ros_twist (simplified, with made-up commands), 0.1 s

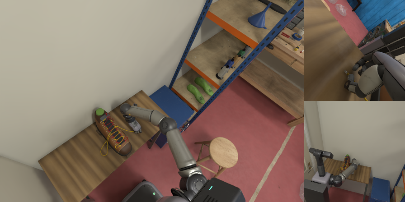R 490 -234 8, 0 0 -100, -100 -3 0, 5, tips 15 27 90, 15 52 92, 6 37 62, -8 33 55. Base. Camera 251 88 1043, 27 -46 -84, -68 -71 17

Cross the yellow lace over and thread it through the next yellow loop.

twist: {linear: {x: 0.000, y: 0.000, z: 0.000}, angular: {x: 0.00, y: 0.00, z: 0.00}}
gripper: {position: 0.005}
thumb: {thumb_x: 0.000, thumb_y: 0.000, thumb_z: 0.000}
index: {index_x: 0.000, index_y: 0.000, index_z: 0.000}
middle: {middle_x: 0.000, middle_y: 0.000, middle_z: 0.000}
ring: {ring_x: 0.000, ring_y: 0.000, ring_z: 0.000}
cmd_vel: {linear: {x: 0.000, y: 0.000}, angular: {z: 0.00}}
